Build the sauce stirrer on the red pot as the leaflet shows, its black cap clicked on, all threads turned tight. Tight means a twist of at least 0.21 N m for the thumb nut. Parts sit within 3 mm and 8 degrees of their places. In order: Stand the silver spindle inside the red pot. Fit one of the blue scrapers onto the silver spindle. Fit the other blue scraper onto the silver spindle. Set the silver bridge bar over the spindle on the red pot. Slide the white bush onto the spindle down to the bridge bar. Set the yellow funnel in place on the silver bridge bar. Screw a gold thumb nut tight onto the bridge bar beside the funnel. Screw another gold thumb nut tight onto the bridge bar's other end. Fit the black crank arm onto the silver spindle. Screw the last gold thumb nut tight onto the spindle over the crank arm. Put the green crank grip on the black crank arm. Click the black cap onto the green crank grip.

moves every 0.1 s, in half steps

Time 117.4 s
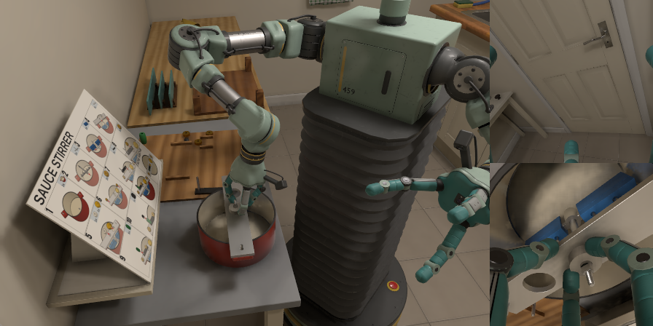C538 R494666419480598496415480452030t500478647i521511647m479511647e464580471 L559598337412507453453493588142t500582647i571459647m429459647e659644371

R500504504
hold
R500498502500500500500m527496487
R500498504
hold
Rm528496487
Ri473496488
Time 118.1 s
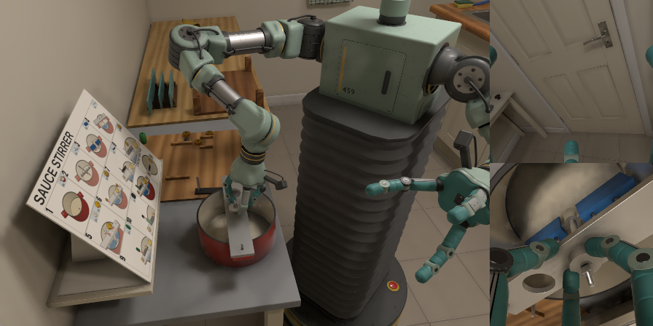C538 R494666419480598495415480452030t500478647i521512647m479512647e464580471 L559598337412507453453493588142t500582647i571459647m429459647e659644371

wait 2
Rt500496500i475498489m525497488
Rt500491500i480501490m520500489
Ri481502491m519501489
Ri482502491m518502490
Ri483502492m516502492
